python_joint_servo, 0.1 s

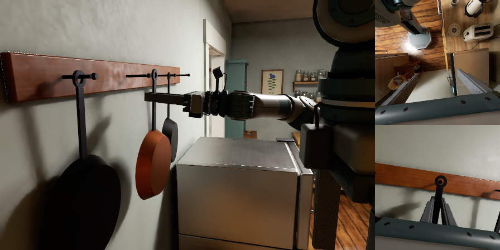R joints 132 17 -106 77 -143 58 86, 856 -70 1799, 100 -2 9, -2 -100 0, 20. L joints 158 44 -123 82 -47 115 -146, 473 372 1651, 0 0 -100, 0 100 0, 128. Torso joints 932. Camera 564 617 1857, 25 -95 -19, -97 -25 -2
right.servo_j([2.297, 0.293, -1.851, 1.348, -2.501, 1.006, 1.495])
right.gripper.move(0.020)
left.servo_j([2.766, 0.759, -2.146, 1.426, -0.817, 2.014, -2.551])
left.gripper.move(0.128)
torso.move(0.932)

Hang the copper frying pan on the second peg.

right.servo_j([2.282, 0.277, -1.849, 1.300, -2.499, 0.980, 1.476])
right.gripper.move(0.000)
left.servo_j([2.767, 0.761, -2.146, 1.429, -0.817, 2.014, -2.549])
